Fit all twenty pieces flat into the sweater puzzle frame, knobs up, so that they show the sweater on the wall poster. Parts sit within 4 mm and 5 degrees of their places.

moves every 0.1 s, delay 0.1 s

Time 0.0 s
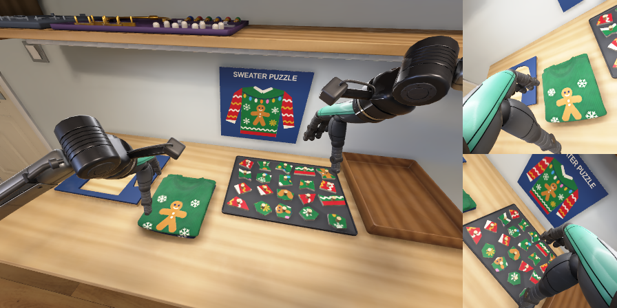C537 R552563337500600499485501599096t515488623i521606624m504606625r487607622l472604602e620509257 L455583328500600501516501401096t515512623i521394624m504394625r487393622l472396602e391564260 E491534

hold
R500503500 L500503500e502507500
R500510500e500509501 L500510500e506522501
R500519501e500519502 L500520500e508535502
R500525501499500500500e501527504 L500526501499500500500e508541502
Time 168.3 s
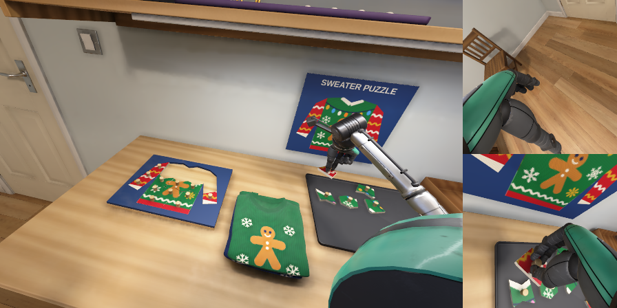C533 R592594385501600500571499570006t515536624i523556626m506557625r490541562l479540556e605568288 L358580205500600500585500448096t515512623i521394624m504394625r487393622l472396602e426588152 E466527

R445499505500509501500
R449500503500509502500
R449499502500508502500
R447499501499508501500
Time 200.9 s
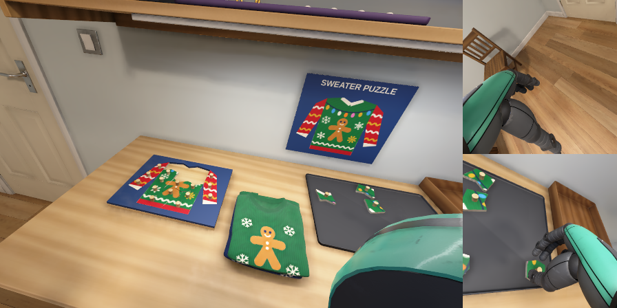C533 R659598319499600500562500578023t515528625i524565626m506565626r490540566l479539560e601582236 L358580205500600500585500448096t515512623i521394624m504394625r487393622l472396602e426588152 E466527

R517522494
R507518498
R501510500
hold
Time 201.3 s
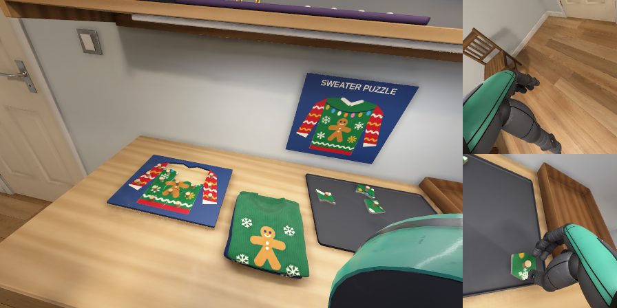C533 R668605316499600500567500574023t515528625i524565626m506565626r490540566l479539560e600583236 L358580205500600500585500448096t515512623i521394624m504394625r487393622l472396602e426588152 E466527

hold
R500500501
R500502502 L500500500
R500503503
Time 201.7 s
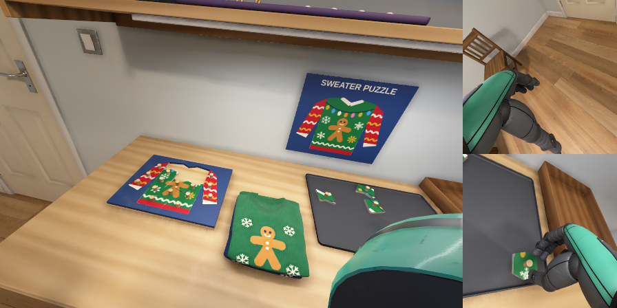C533 R668607316500600500567500574023t515528625i524565626m506565626r490540566l479539560e600583236 L358580205500600500585500448096t515512623i521394624m504394625r487393622l472396602e426588152 E466527

R499506503
R499508502499501500500
R500510501
R500510500t500503500i500497500m500497500
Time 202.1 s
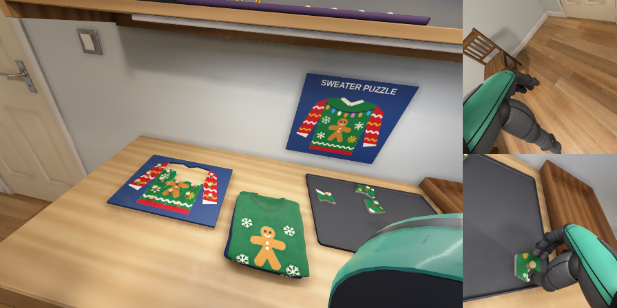C533 R668610317500600500567500574023t515528625i524565626m506565626r490540566l479539560e599584237 L358580205500600500585500448096t515512623i521394624m504394625r487393622l472396602e426588152 E466527

R500509500t500505499i500497499m500498499r500500499l500500499
R500506500t500503500i500497500m500497500r499500500l500499500
Rt500505500i500495500m500495500
Rt500504500r500500501
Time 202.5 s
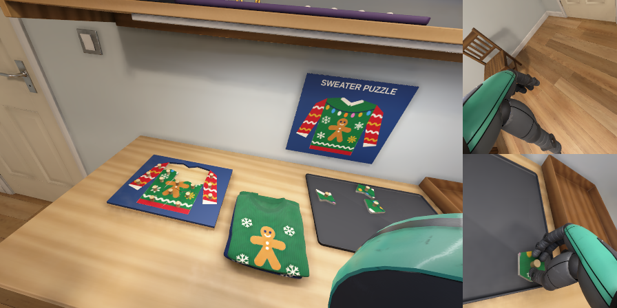C533 R668613318500600499568501574016t515532624i524562625m506563625r490540565l479539559e599585237 L358580205500600500585500448096t515512623i521394624m504394625r487393622l472396602e426588152 E466527

Rt500505500i500495500m500495500
Rt500505500i500494500m500494500
Rt500503500i500494500
Rt500502499i500498499m500499499l500501500
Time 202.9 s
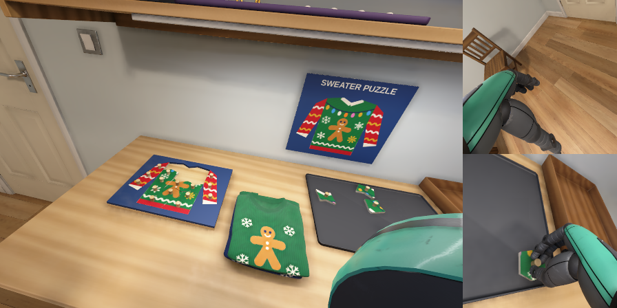C533 R668613317500600499568500574008t515535625i524557626m506558626r490540566l479538560e599585237 L358580205500600500585500448096t515512623i521394624m504394625r487393622l472396602e426588152 E466527

Rt500505498i499499499m500499498r500500498l500501499
R500498500r500500497l500501498
R500488500m500498499l500500497
R498476501r500501498
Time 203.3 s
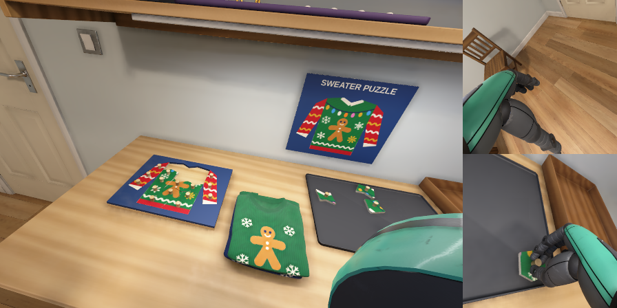C533 R668613317500600499568501574006t515536624i524556626m506557625r490540565l479539559e599585237 L358580205500600500585500448096t515512623i521394624m504394625r487393622l472396602e426588152 E466527

R487467504
R474464509500499500500
R457470515
R445479520500498500500r500500499l501501499e497503498
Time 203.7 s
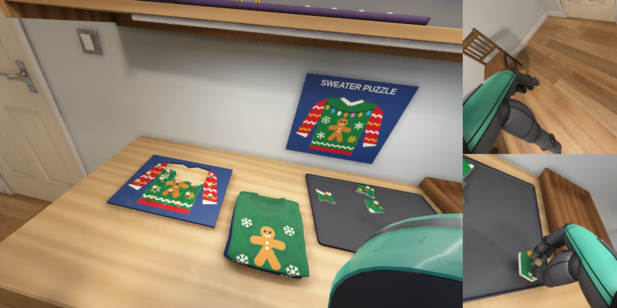C533 R662601319500600500567500574006t515537624i524556626m506557625r490541563l478539557e600583237 L358580205500600500585501448096t515512623i521394624m504394625r487393622l472396602e426588152 E466527

R439488522e496505500
R437493522e496506504
R436496523500499501500
R436498523500498501500
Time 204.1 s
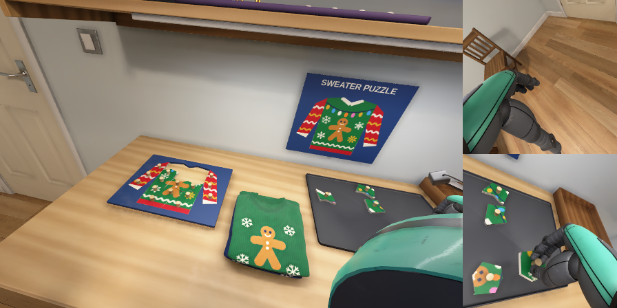C533 R638595328501600500566499575006t515537624i524556626m506557625r490541562l479540556e599585237 L358580205500600500585500448096t515512623i521394624m504394625r487393622l472396602e426588152 E466527

R436500523500498501500
R436500523500498501500
R436499523e506500527
R436499522500498501500e507497532
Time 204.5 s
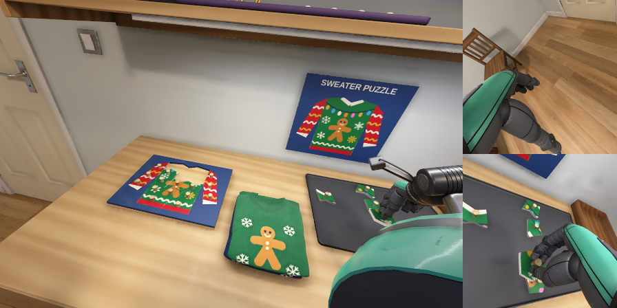C533 R610594338501600500564499577006t515537624i524556626m506557625r490541562l479540556e598587244 L358580205500600500585500448096t515512623i521394624m504394625r487393622l472396602e426588152 E466527

R436499522e506497539
R436499523500498501500e504495546
R436499523
R436499522499498501500
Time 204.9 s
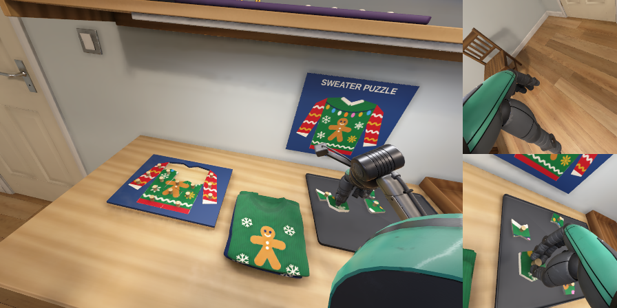C533 R583594347500600500563500578006t515537624i524556626m506557625r490541562l479540556e601585260 L358580205500600500585500448096t515512623i521394624m504394625r487393622l472396602e426588152 E466527

R436499522
R436499522500498501500
R436499522
R435499522500498501500e471485554
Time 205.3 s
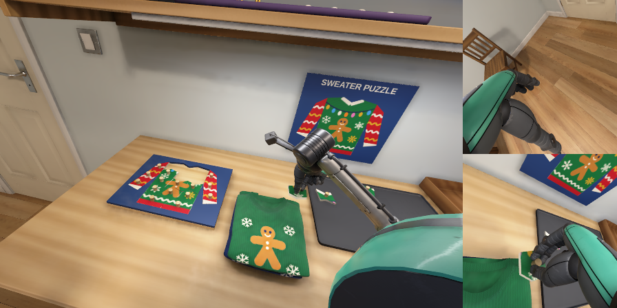C533 R555594357501600499561500579005t515537624i524556626m506557625r490541562l479540556e598581285 L358580205499600500585501448096t515512623i521394624m504394625r487393622l472396602e426588152 E466527

R436499522500497501500e469480552
R437499522e466478547
R437499522500498502500e459482541
R435498522500498502500e450488534
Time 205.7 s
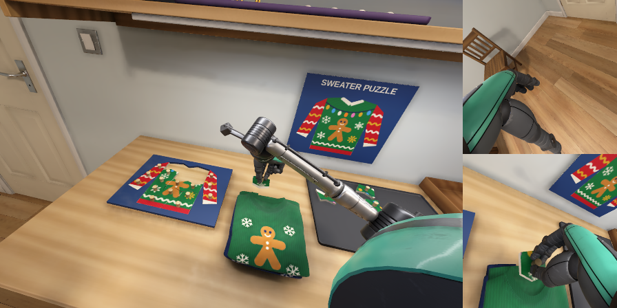C533 R529595366502600499560499580005t515537624i524556626m506557625r490541562l479540556e584573307 L358580205500600500585500448096t515512623i521394624m504394625r487393622l472396602e426588152 E466527

R434500521500497502500e443497526
R433502521e438501519
R435506520500497501500
R439509519
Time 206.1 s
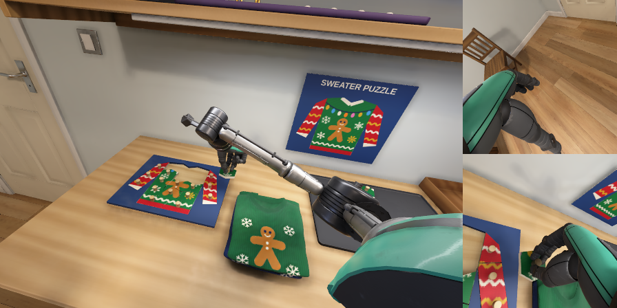C533 R503595376501600499558500581005t515537624i524556626m506557625r490541562l479540556e561570319 L358580205500600500585500448096t515512623i521394624m504394625r487393622l472396602e426588152 E466527

R450514515501498501500
R461518511
R476520506
R488518502
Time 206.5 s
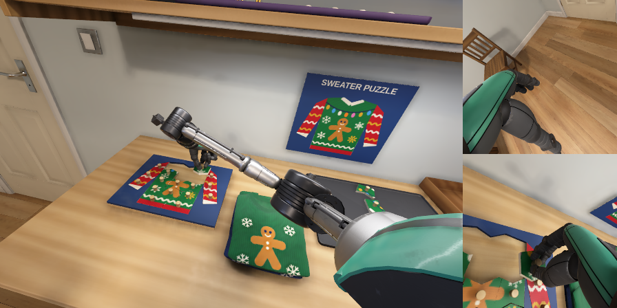C533 R484600382502600499557500582005t515537624i524556626m506557625r490541562l479540556e540569321 L358580205500600500585500448096t515512623i521394624m504394625r487393622l472396602e427588152 E466527

R495512500
R498505500500499501500
hold
hold
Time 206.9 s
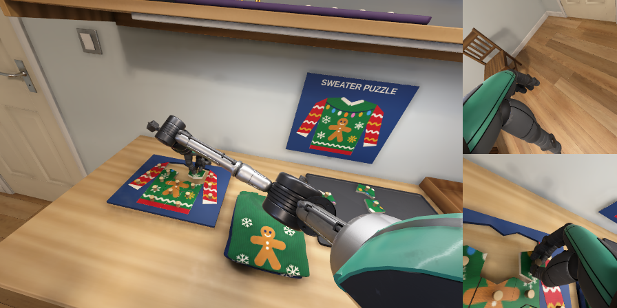C533 R479606384501600500557500582005t515537624i524556626m506557625r490541562l479540556e537570320 L358580205500600500585500448096t515512623i521394624m504394625r487393622l472396602e426588152 E466527

hold
hold
R501504498503500499500
R501508497506499497500
R501509498
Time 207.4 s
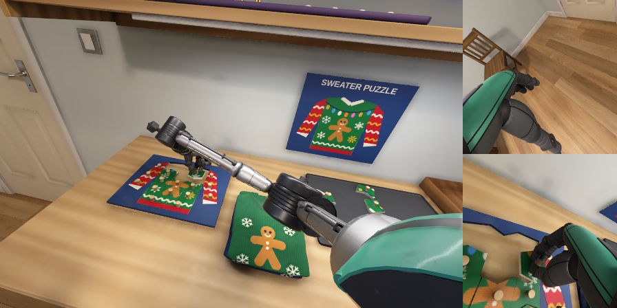C533 R479607383501600501556499583005t515537624i524556626m506557625r490541562l479540556e538571320 L358580205500600500585500448096t515512623i521394624m504394625r487393622l472396602e426588152 E466527

R501507500
R500506500
R500505500
R500504500
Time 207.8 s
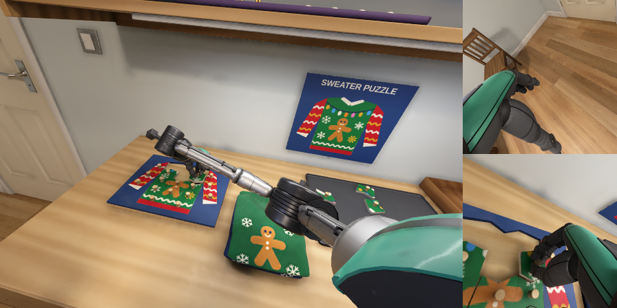C533 R480610383503600505555494583005t515537624i524556626m506557625r490541562l479540556e539573319 L358580205500600500585500448096t515512623i521394624m504394625r487393622l472396602e426588152 E466527

R500504499
R500504499
R500504499
R501503498
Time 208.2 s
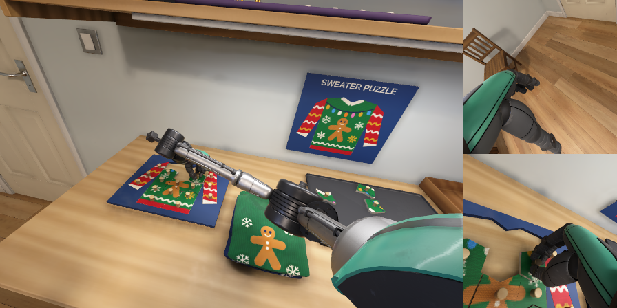C533 R480612383503600505555494583005t515537624i524556626m506557625r490541562l479540556e539573318 L358580205500600500585500448096t515512623i521394624m504394625r487393622l472396602e426588152 E466527

R501502497
hold
hold
hold
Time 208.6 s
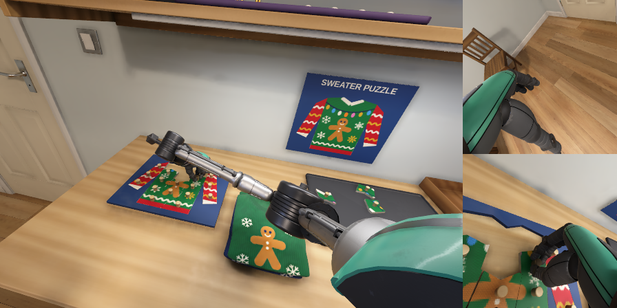C533 R480613382503600505555494583005t515537624i524556626m506557625r490541562l479540556e539574318 L358580205500600500585500448096t515512623i521394624m504394625r487393622l472396602e426588152 E466527

Rt500502500m500499500
Rt501500500i500499500m500499500
Rt500499500i500501500m500501500
Rt500498500i500502500m500502500
Rt500498500i500503500m500503500
Rt500497500i500504500m500503500
Rt500494500i500507500m500506500r500500502l500500501
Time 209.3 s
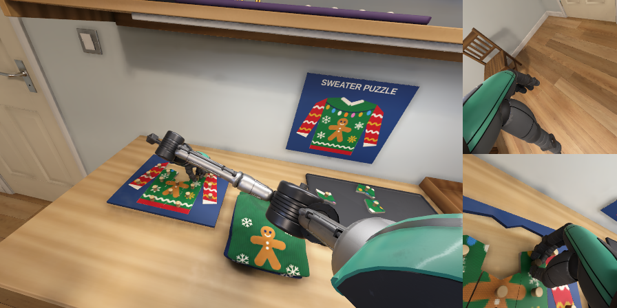C533 R480613382503600505555494583010t515534625i524558626m506559626r490541562l479540556e539574318 L358580205500600500585500448096t515512623i521394624m504394625r487393622l472396602e426588152 E466527

Rl500500502
hold
Rr500500502l500500502
hold
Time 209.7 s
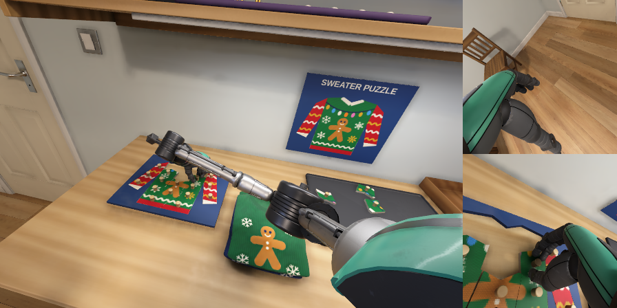C533 R480613382503600505555494583021t515529625i524565626m506565626r490541564l479540558e539574318 L358580205500600500585500448096t515512623i521394624m504394625r487393622l472396602e426588152 E466527

Rr500500502
R500494500l500499501
R501483500
R508472497500501500500e509491506
R520466493500503500500e519491507
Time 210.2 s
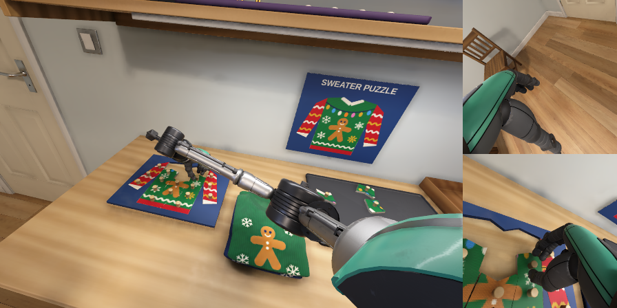C533 R480608382503600505556494583022t515529625i524565626m506565626r490541566l478539559e539573318 L358580205500600500585500448096t515512623i521394624m504394625r487393622l472396602e426588152 E466527

R535468488500504500500e531495504
R548475483500505501500e547490504
R557483480499506501500e563474506
R562490478499507501500e567467502
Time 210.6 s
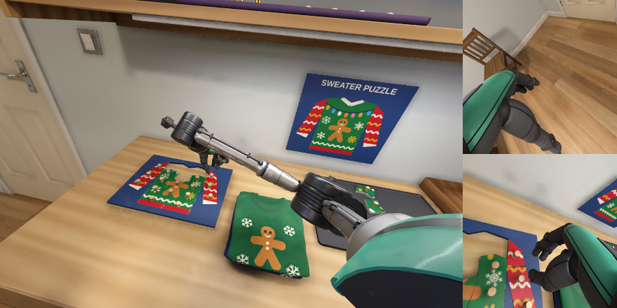C533 R496596376502600506561494579022t515529625i524565626m506565626r490541566l478539559e553570321 L358580205500600500585500448096t515512623i521394624m504394625r487393622l472396602e427588152 E466527

R564495477498508500500e565472491
R564499476498508500500e561477482
R565500477498508500500
R565501477498507500500
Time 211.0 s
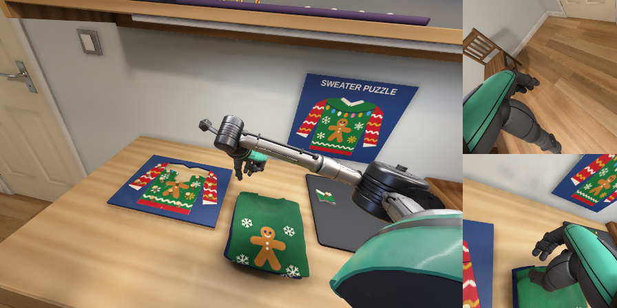C533 R523595366502600505569495572022t515529625i524565626m506565626r490541566l478539559e580558318 L358580205500600500585500448096t515512623i521394624m504394625r487393622l472396602e426588152 E466527

R564500477498507500500
R564500477498507500500
R564500477498508500500
R563499477499508501500e527432452
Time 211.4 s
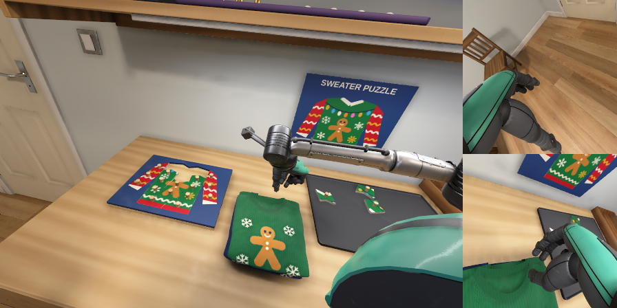C533 R550595356502600503576497565022t515529625i524565626m506565626r490541566l478539559e603539303 L358580205500600500585500448096t515512623i521394624m504394625r487393622l472396602e426588152 E466527

R563499477499507501500e518440448
R564499477499507500500
R564500477498507500500
R563500477499507500500
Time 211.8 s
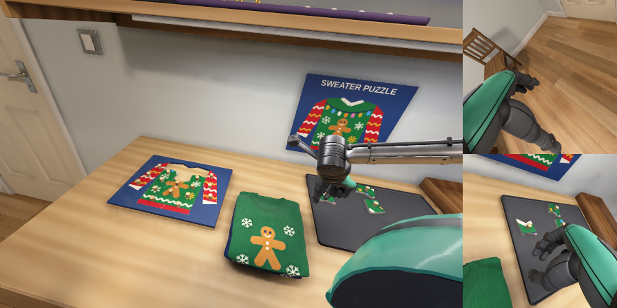C533 R573595347501600502582498557022t515529625i524565626m506565626r490541566l478539559e612512282 L358580205500600500585500448096t515512623i521394624m504394625r487393622l472396602e426588152 E466527

R563500477499508500500
R563502477499508500500
R562505478499507500500
R559509480499506500500
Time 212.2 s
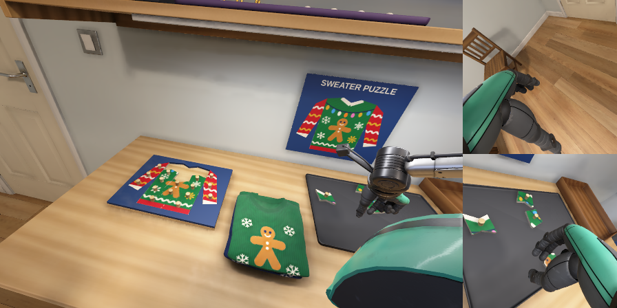C533 R604596336500600501589500547022t515529625i524565626m506565626r490541566l478539559e611499262 L358580205500600500585500448096t515512623i521394624m504394625r487393622l472396602e426588152 E466527

R552513482499506500500
R540518486499505500500e503505494
R527521491500503499500
R513520495
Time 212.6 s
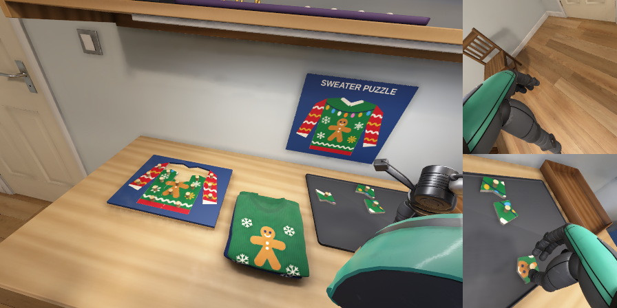C533 R624602329499600500592501540022t515529625i524565626m506565626r490541566l478539559e610497255 L358580205500600500585500448096t515512623i521394624m504394625r487393622l472396602e426588152 E466527

R504515498500501499500
R501507500
hold
hold
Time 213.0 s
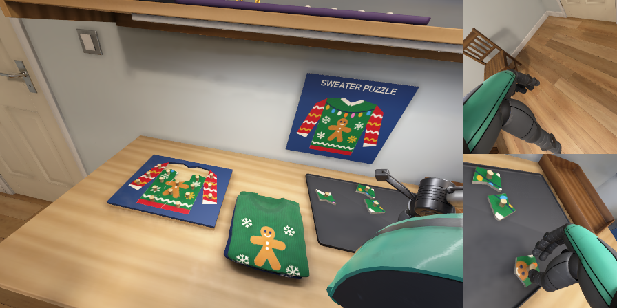C533 R626607328500600500592500539022t515529625i524565626m506565626r490541566l478539559e612500257 L358580205500600500585500448096t515512623i521394624m504394625r487393622l472396602e426588152 E466527

R500502498
R501506496
R502508497
R501509498
R501510499
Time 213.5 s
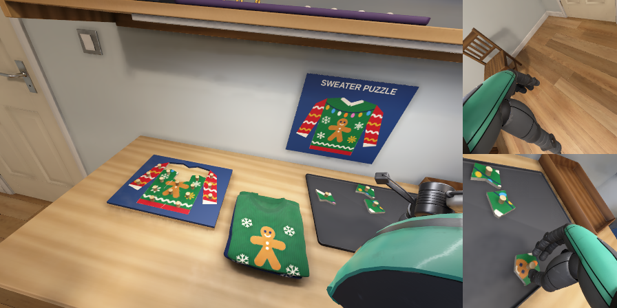C533 R626609327500600500592500539022t515529625i524565626m506565626r490541566l478539559e612501258 L358580205500600500585500448096t515512623i521394624m504394625r487393622l472396602e426588152 E466527

R500510500t500503500i500497500m500497500
R500508500t500505499i500497499m500497499r500500499l500500499
R500505500t500503500i500497500m500497500r500499500l501500500
R500503500t500505500i500494500m500495500
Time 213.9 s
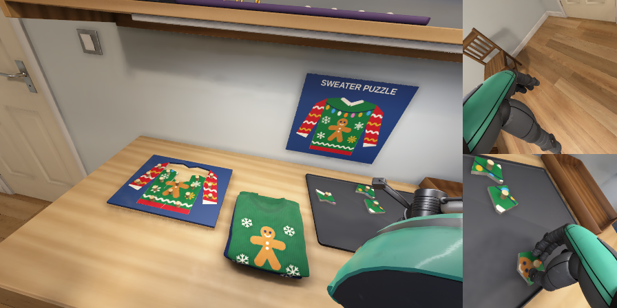C533 R626613327500600500592500539019t515530625i524564626m506564626r490541566l478539559e613503260 L358580205500600500585500448096t515512623i521394624m504394625r487393622l472396602e426588152 E466527

Ri500496500l500500501
Rt500504500i500494500m500495500
Rt500505500i500494500m500494500
Rt500501500m500494500
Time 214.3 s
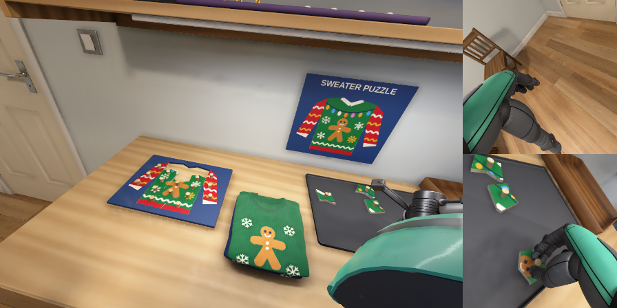C533 R627614327500600500592500539009t515535625i524558625m506559626r490540566l479539560e613504260 L358580205500600500585500448096t515512623i521394624m504394625r487393622l472396602e426588152 E466527

Rt500501499m500498499
Rt500506498i499498499m500498498r500501499l501500499
R500498500r500501498l501500497
R500488500r500500497
